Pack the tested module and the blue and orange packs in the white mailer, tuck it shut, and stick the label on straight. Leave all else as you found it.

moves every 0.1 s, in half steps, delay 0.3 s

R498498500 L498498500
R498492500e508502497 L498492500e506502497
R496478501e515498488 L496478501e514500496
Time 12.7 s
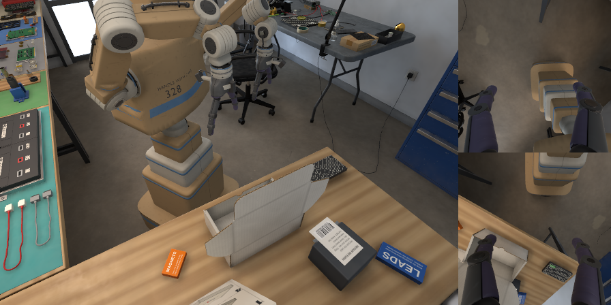C544 R492618414500600500553500585126t500426646i500574647e436544403 L531637488500600500448500415126t500575646i500426647e529554542

R496462501e520490483 L496462501e518490496
R496450502e521480489 L498450500e515482494
R496444502e512468502 L498444502e511478493
R498446500e507460509 L496446502e507474493
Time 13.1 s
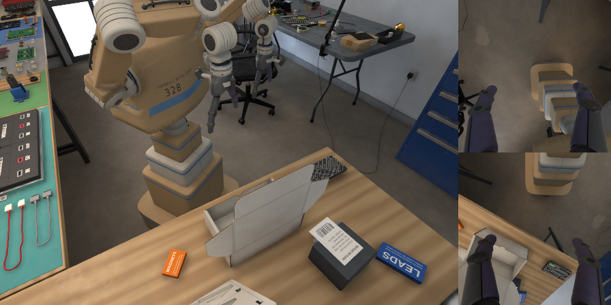C544 R492615414500600500552500585126t500426646i500574647e437543402 L531634488500600500448500415126t500575646i500426647e530554542

R498454500e505458509 L496452501e503468494
R498460500e504460503 L498458500e501464494
R498470500e505466495 L498470500e503468494
hold
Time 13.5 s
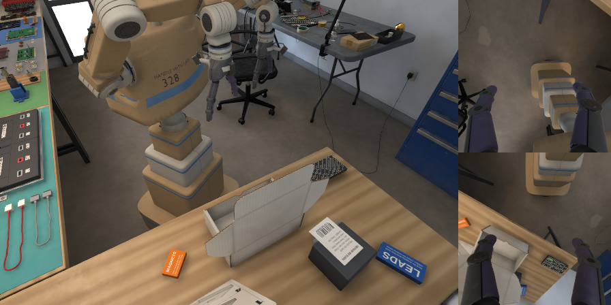C544 R492604414500600500553500585126t500426646i500574647e439537401 L531622489500600500448500415126t500575646i500426647e532549542

hold
L498498500
hold
hold
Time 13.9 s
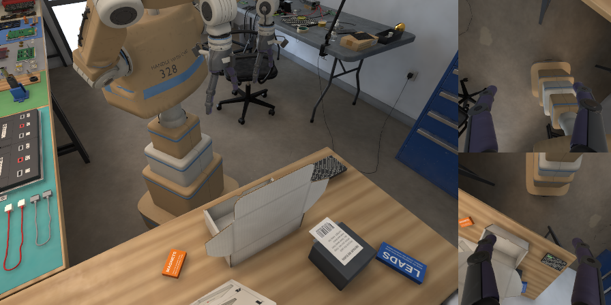C544 R492600414500600500552500585126t500426646i500574647e439529401 L531618489500600500448500415126t500575646i500426647e533542541

R498492502503500494500t500505500i500494500 L495508509492494503500t500495500i500505500e505504524
R501486504504500487500t500512500i500488500e480496482 L494524517485484506500e513512555
R499474504t500512500i500489500e478484499 L492542531475470511500t500495500i500505500e520530590
R496466502502500498500t500510499i500490499e485476522 L489558544468458518500t500498501i500504501e524560622
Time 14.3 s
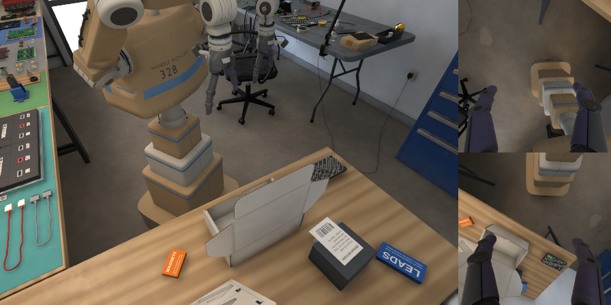C544 R492599414500600500552500585126t500426646i500574647e439530401 L531618488499600499448499415126t500574646i500426647e533543541

R496468501499500506500t500507500i500489500e500476544 L491568556467444524500t500487503i500521504
R496476501495500511500t500505500i500489500e513482557 L494570563472434530500t500496501i500507502
R496484501t500505500i500495500e513488543 L496566567482426533500t500487502i500520502
R496494499498500502500t500506500i500496500e507496521 L499562571492422535500t500506498i500490497
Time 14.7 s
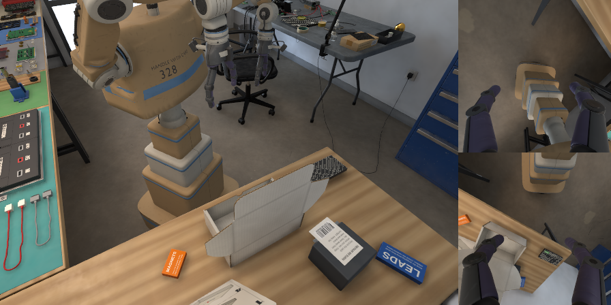C544 R493595414505600502552495585106t500439646i500561647e435527400 L530627494494598483466482408120t500569646i500432647e537549559

Rt500501500i500495500e503498510 L499560573504420534500
Rt500510501i500477499 L500558577516420532500
Rt500502500i500499500 L500556577525426525500i500493498
Rt500503500i500498500 L499552571529434521500
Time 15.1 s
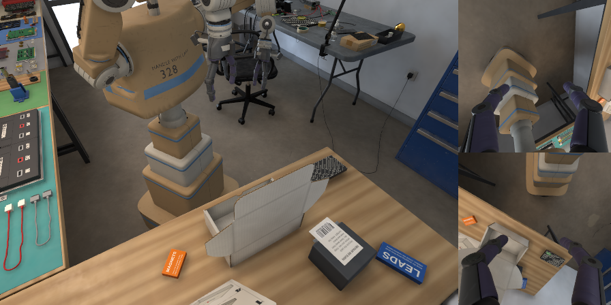C544 R492592414500600500552500585089t500446646i500552647e436524408 L530641507486592464523467408095t500559649i500448650e534568586

Rt500498499i500511500 L497542559526448513500
L498530547523464507500
L496518531516478502500
L496510517510488501500
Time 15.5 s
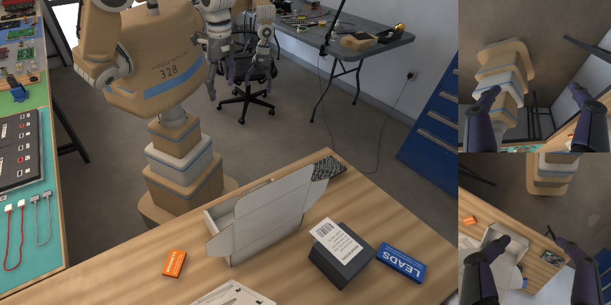C544 R492592414500600500552500585077t500450647i500544647e435523408 L530655525486595472576492436118t500567646i500433647e529576595

hold
hold
hold
hold
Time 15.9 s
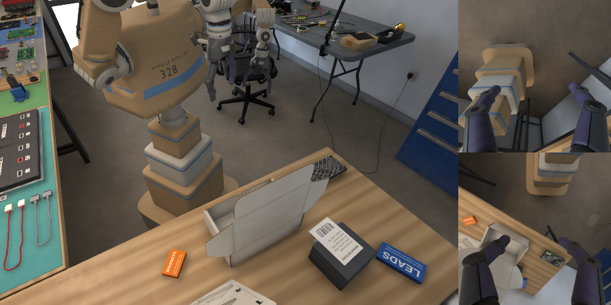C544 R492592414500600500552500585083t500450646i500549647e435523408 L530660531487597479585500448118t500567646i500433647e529577596

hold
R494496499 L496494499
R492496499
L496494499
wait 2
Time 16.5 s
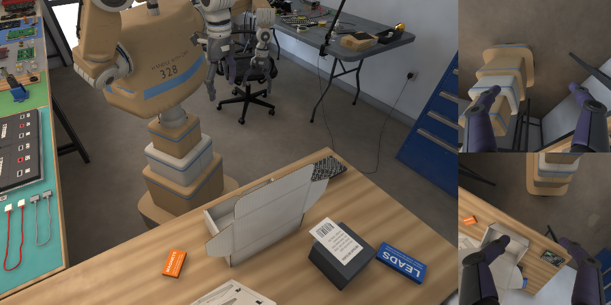C544 R492592414500600500552500585083t500450646i500549647e435523408 L530659531488597479585500448118t500568646i500433647e529577596

hold
B502500498
B507499494
B512497489
B518496484
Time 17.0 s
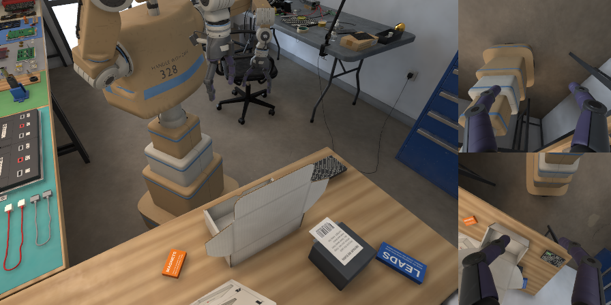C544 R492592414500600500552500585083t500450646i500549647e435523408 L530659531488597479585500448118t500568646i500433647e529577596

B523495479
B529494474
B533493471
B536491468
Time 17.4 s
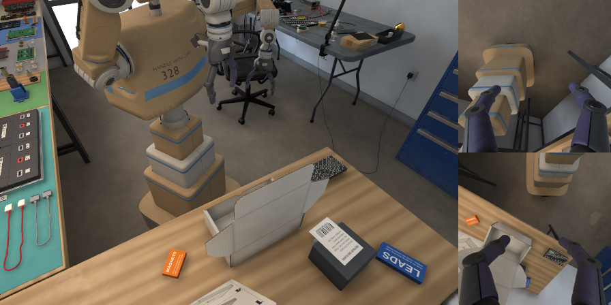C544 R493592409500600500555500584083t500450646i500549647e436523404 L534659525487597480584500445118t500567646i500433647e536577589

B540490464
B542490461
B546489458
B547489458
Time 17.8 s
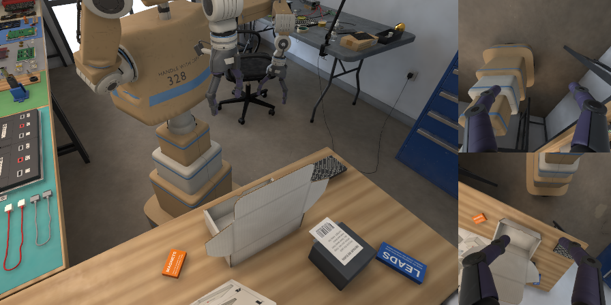C544 R495592394500600500562500578083t500450646i500549647e438523394 L547659505485597481579500438118t500567646i500433647e554577569

B548489457
B548489457
B547489458
B545489459
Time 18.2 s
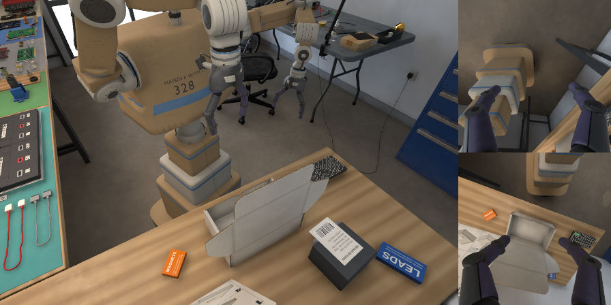C544 R496592375500600500570500572083t500450646i500549647e439523380 L559659481483597483572500430118t500567646i500433647e575577540

B544489460
B542490462
B538492466
B535492469
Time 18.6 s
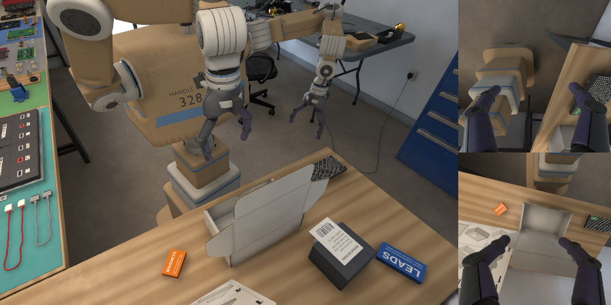C544 R495592350500600500579500561083t500450646i500549647e439523364 L572659446481597485561500421118t500567646i500433647e594577507

B531493472
B525495477
B520496482
B514497488
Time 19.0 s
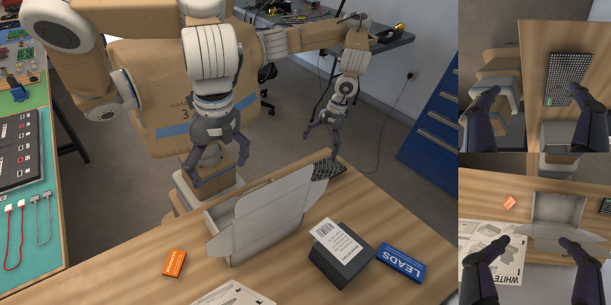C544 R491592332500600500585500552083t500450646i500549647e437523352 L578659419480597487553500415118t500567646i500433647e606577477

B509498492
hold
hold
hold
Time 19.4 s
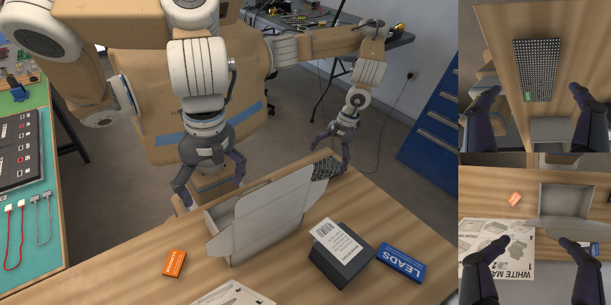C544 R488592322500600500588500548083t500450646i500549647e436523345 L580659404479597488548500412118t500567646i500433647e611577461

hold
hold
R488514504502500502500
R477530511503498506500e489504489
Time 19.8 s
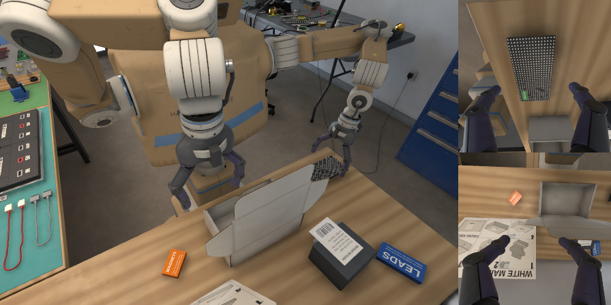C544 R488591321500600500588500547083t500450646i500549647e436523345 L580659403479597488547500412118t500567646i500433647e612577459

R462556515505498509500e483510476
R450578518508500513500e481524460
R446598517506506513500
R447604513500512514500
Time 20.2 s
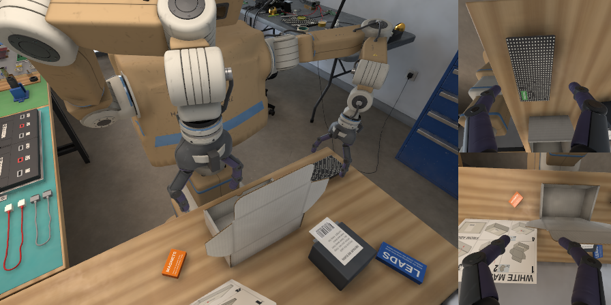C544 R486595322498600501588501548083t500450646i500549647e434524343 L580659403479597489547500412118t500567646i500433647e612577459

R451606508495518511500
R454606504489526505500
R452608502484534500500
R452608500479540495500
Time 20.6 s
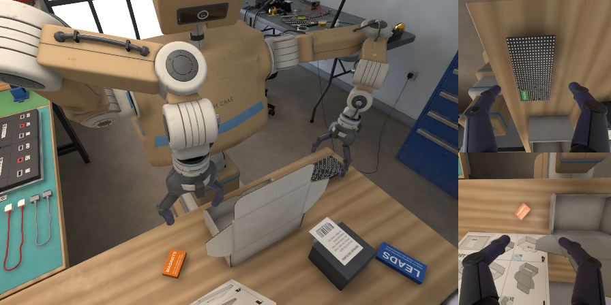C544 R477612325489599505589507545083t500450646i500549647e430531333 L580659403479597488547500412118t500567646i500433647e612577459

R452606500475546491500
R454600502472548487500
R460588505474546485500
R466572504476540485500e520548483
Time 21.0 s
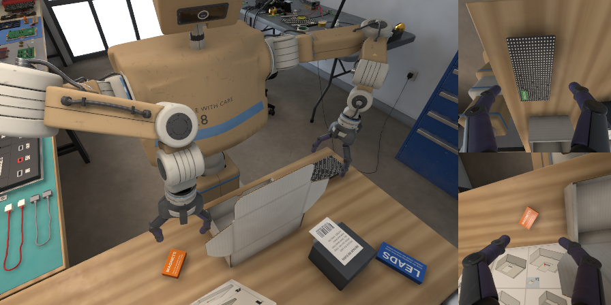C544 R466639325487599497597514520083t500450646i500549647e427544322 L580659403479597488547500412118t500567646i500433647e612577459

R478550503480530486500
R486532504487522490500
R494514503493512495500
hold
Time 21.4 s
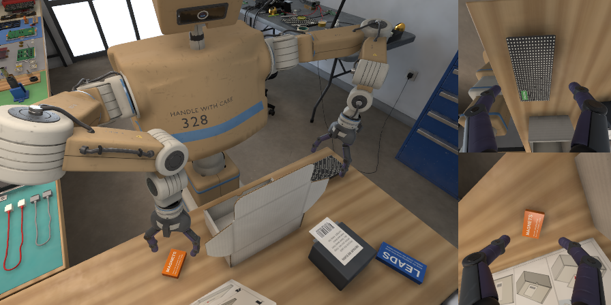C544 R458658325492598482599506486084t500450646i500550647e429556316 L580659403479597488547500412118t500567646i500433647e612577459

hold
hold
R496498501
R496500501t500508500i500494500 L498498500t500493500i500506500
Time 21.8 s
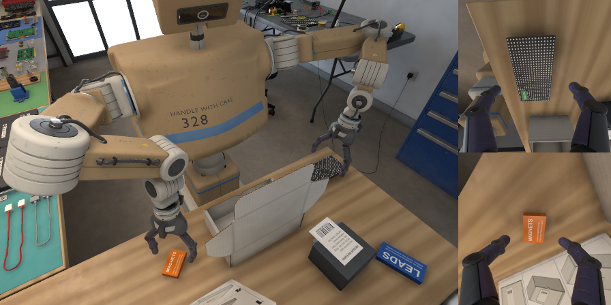C544 R456663326494597477597500476084t500450646i500550647e432559316 L580659403479597488547500412118t500567646i500433647e612577459

R498510500t500514500i500488500 L496510501t500487500i500512500
R498524498 L496524502500498500500i500512500
R496536499t500509500i500488500 L494536503t500493500i500512500
R496540499t500511500i500488500 L494542501500498500500t500496500i500512500
R498532498t500506500i500492500 L494532501t500496500i500510500
R498518498t500509498i500487497 L496518501t500495499i500505500
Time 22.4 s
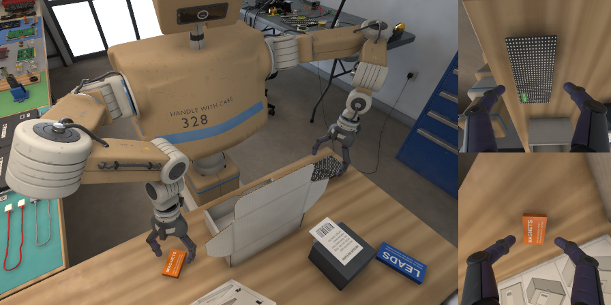C544 R456666325494597477597500476063t500461646i500541647e432562315 L580662403479597489548500412097t500556646i500443647e612578459

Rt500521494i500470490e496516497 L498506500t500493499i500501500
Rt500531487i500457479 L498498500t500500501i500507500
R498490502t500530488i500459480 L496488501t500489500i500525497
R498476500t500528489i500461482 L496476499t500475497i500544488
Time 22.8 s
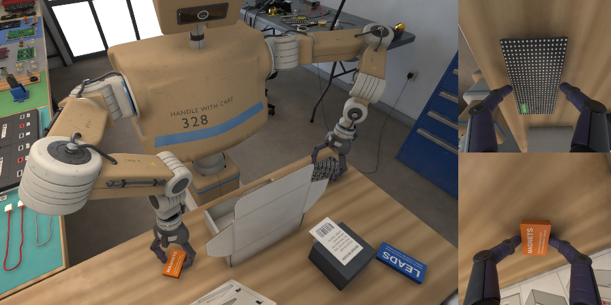C544 R456673325494597477597500476043t500470646i500530646e433568314 L579669403479597489548501412081t500551646i500454647e612580457

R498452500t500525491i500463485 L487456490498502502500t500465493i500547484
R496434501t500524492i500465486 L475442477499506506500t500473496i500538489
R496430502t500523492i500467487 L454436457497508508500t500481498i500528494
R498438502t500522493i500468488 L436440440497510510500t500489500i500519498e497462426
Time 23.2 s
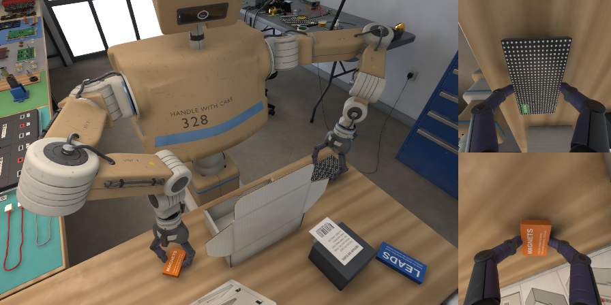C544 R456671325494597477597500476038t500473645i500528646e432568313 L579668403479597488548500412074t500550646i500459646e612580457

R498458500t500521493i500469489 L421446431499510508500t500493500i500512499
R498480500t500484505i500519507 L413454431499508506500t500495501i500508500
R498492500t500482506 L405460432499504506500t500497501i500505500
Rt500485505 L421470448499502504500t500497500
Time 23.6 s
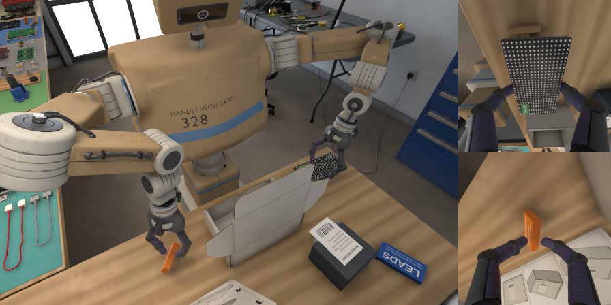C544 R456657325494597476597500476003t500489640i500508639e428556316 L570655394473595488543501410074t500550646i500459646e612574449

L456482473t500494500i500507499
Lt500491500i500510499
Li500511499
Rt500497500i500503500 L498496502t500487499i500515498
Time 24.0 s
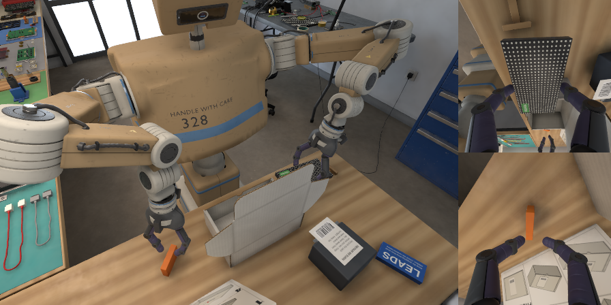C544 R456655325494597477597500476029t500476645i500521645e427554317 L554648381469595489540502408076t500551647i500458647e608567428

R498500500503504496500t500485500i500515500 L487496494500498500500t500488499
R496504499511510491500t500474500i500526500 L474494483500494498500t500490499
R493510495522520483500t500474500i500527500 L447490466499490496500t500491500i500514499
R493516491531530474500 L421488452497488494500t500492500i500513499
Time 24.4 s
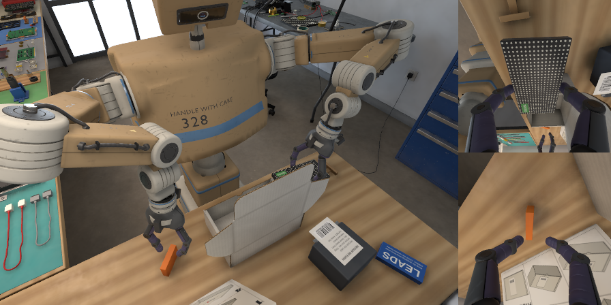C544 R456655325494597477597500476038t500473646i500527646e427554317 L551647380469594489540502408075t500550646i500458647e607567426

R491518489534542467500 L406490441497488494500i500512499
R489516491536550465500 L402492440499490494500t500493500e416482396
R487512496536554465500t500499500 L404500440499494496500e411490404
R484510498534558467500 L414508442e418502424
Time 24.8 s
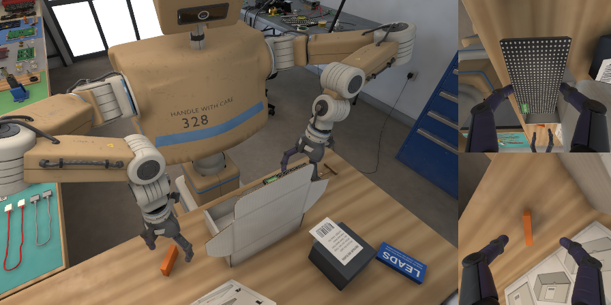C544 R456657324504600491592493461092t500445646i500554647e411559314 L540646373472595486546501411075t500550646i500458647e601565413

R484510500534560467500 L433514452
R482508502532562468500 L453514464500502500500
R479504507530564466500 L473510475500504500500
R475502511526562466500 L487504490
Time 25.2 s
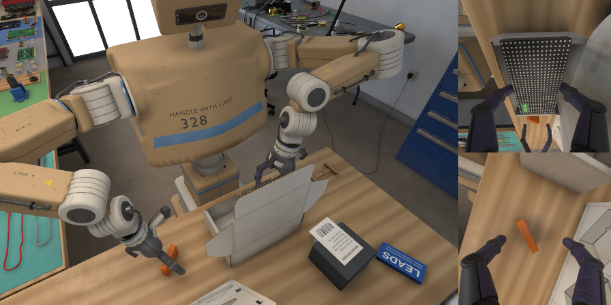C544 R454661323529595511567488426097t500443646i500557647e384571318 L520647359476596485550499413075t500550646i500458647e583563393

R472502516521558463500 L496500499
R470502520517556460500
R473504522509550457500e436516601 L502498502
R476504521502544453500e459496574
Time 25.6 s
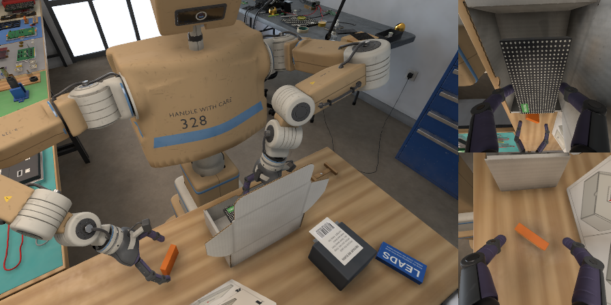C544 R450662323556582511524496403098t500443646i500557647e363582333 L513649353476596486548500412075t500550646i500458647e575565387

R480504517494536456500e484490530
R487504512489528463500e505500489
R495502511489518475500e513510472
R499500508492508487500
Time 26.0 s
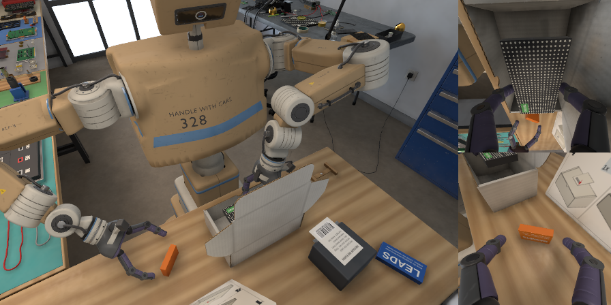C544 R445663327579560491487503401098t500443646i500557646e349586354 L513650353476596486548499412075t500550646i500458647e575565387

R501500506495504493500
R502498504
hold
hold
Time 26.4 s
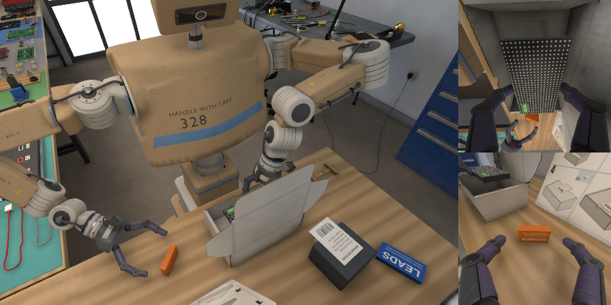C544 R443663328587544476473501404098t500443646i500557646e350586352 L513650353476596486548499412075t500550646i500458647e575565387

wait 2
R502498504
R506496503 L503498506
R506496503 L505498505
hold
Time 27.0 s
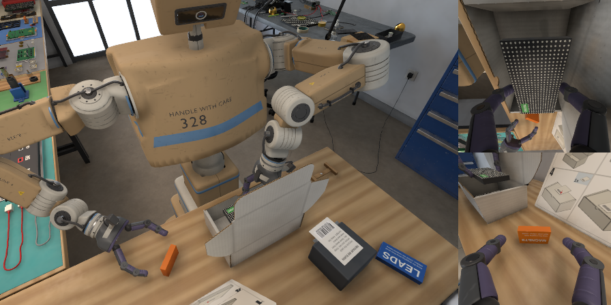C544 R443664328587542475472500404098t500443646i500557646e351587351 L513650353476596486548499412075t500550646i500458647e575565387

hold
hold
R510506501500498500500t500509500i500491500 L499508504
R522518497t500513500i500488500 L495524505
R531528492i500488500 L495546505500502502500
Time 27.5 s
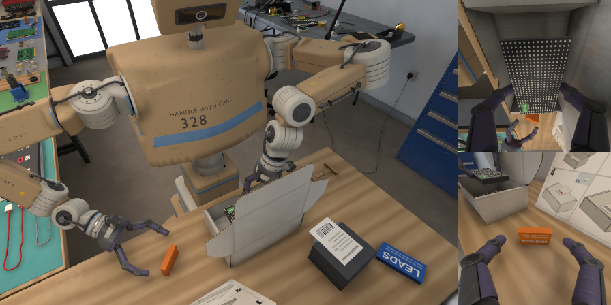C544 R444663328587542475472500404098t500443646i500557646e351587350 L513650353476596486548499412075t500550646i500458647e575565388

R535528491500498500500t500506500i500495500e528536466 L495560505
R528520494t500503500i500495500 L499566504
R516510500t500503500i500495500 L499564504
R508500499t500497500i500493500 L501548504
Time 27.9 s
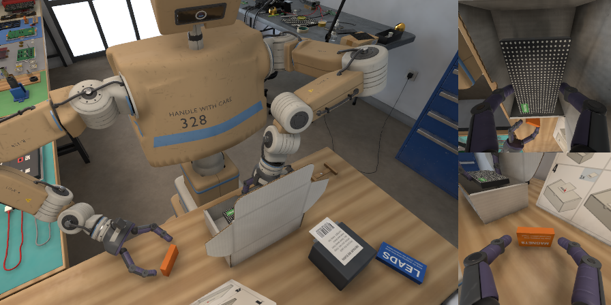C544 R448667327587542476473500404076t500454646i500547646e355591344 L512656354475596486548500412075t500550646i500458647e575569386

R502498502t500512499i500475496 L500532502
R500494502t500523496i500461490 L500516502
R501488504t500526495i500463489 L500506502
R500476502t500522496i500470492
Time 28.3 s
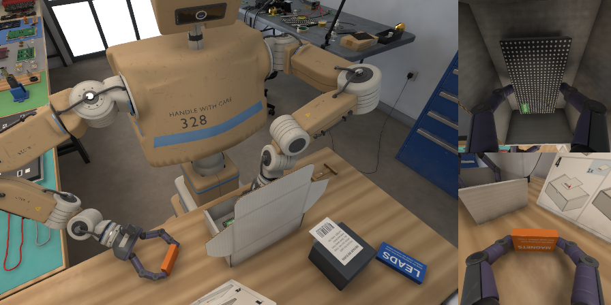C544 R452671326588542476474500403069t500456646i500542646e358596341 L512669354475596487548500412075t500550646i500458647e574579384

R500468502t500516498i500478496
R501470504t500512499i500484498
R501478504t500508499i500488498
Rt500506500i500490499
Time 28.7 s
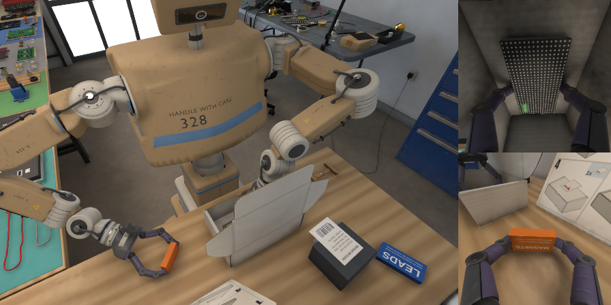C544 R452669326588542476474500404064t500456646i500537646e357594342 L512672354475596486548500412075t500550646i500458647e574581384

Rt500505500i500492499
Rt500504500i500494499
Rt500505500i500493499
R502496502498498502500t500508500i500490499 Lt500494500i500509499
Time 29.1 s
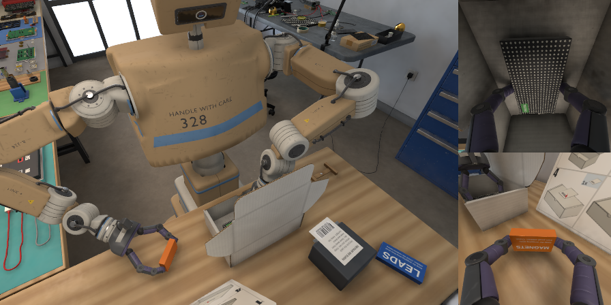C544 R452664326588542476474500404065t500456646i500538647e355591344 L512672354475596486548500412075t500550646i500458647e574581384

R508496503491492505500t500510499i500487498 Lt500498500i500503500
R515494504481482508500 Lt500501500i500499500
R525490507468466514500t500508499 Lt500503500i500497500
R532486510456454518500t500507500i500489499 L500490502t500505500i500495500
R534484512446446519500t500506500i500490499 L501474504t500508500i500488500
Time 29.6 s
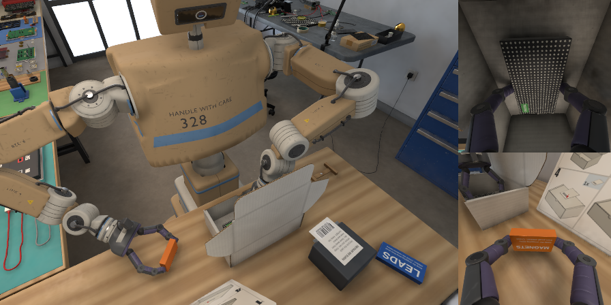C544 R452665326587543477476497403066t500456646i500538647e355591344 L512672354475596486548500412076t500550646i500457647e574581384

R534482512444442519500t500505500i500491499 L502458504t500503500i500491500
R532480510440438518500 L502438504500498500500t500499500
R530478510439438514500t500507500i500490499 L502422504501494504500e512446513
R526476513443438509500t500508499i500489498 L509420511504482514500e536458528
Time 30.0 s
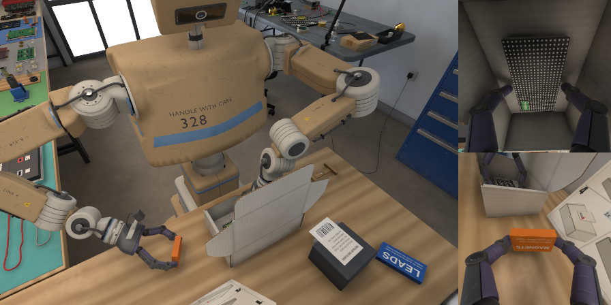C544 R458663328587548490508466406066t500456646i500538647e356591342 L512670354475596486548500412087t500555646i500452647e574580384

R526476515443436509500t500509499 L521428520505470526500e565480548
R526474515442434505500t500508499 L540434531509456537500
R526472515442434503500t500507500 L558438543512446543500
R526470515444434501500i500490499 L573438549514442545500
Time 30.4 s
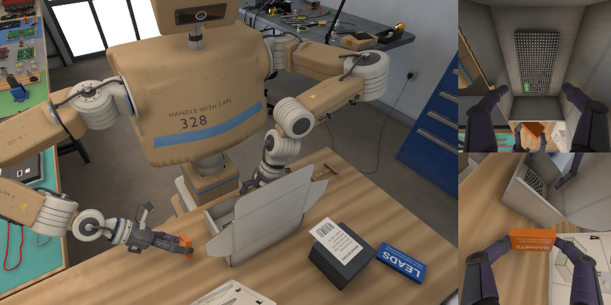C544 R464660330583556504545437437066t500456646i500538647e360590337 L512657354473595485551501414092t500555646i500446647e578570388

R524472517445432499500t500506500i500491499 L585436548517442542500
R524472517445430497500 L596438538519442540500
R525472519445430497500t500508500i500490499e549476459 L600442526521446536500
R529472519447430495500t500509499i500489498 L608450508524448531500
